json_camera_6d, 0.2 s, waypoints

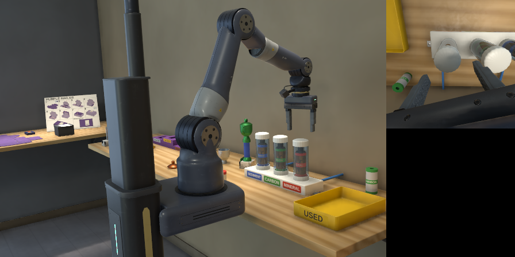R 401 -3 1527, 6 98 17, -77 -7 64, 80. Base. Camera 503, -5 -99 -16
{"arm": {"position": [0.401, -0.003, 1.527], "rotation": [-0.637, 0.165, -0.753, -0.769, -0.065, 0.636], "gripper": 0.080}, "base": [0.000, 0.000, 0.000]}

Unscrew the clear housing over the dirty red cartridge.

{"arm": {"position": [0.398, 0.024, 1.524], "rotation": [-0.644, 0.163, -0.747, -0.763, -0.067, 0.643], "gripper": 0.080}, "base": [0.000, 0.000, 0.000]}
